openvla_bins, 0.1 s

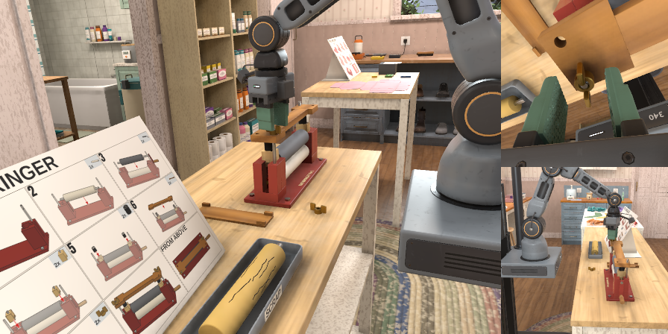R 51 -99 913, 6 94 34, 67 -29 68, 37. Base. Camera 420, -6 -94 -34

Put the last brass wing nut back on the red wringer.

128 128 128 128 128 128 125 128 128 128
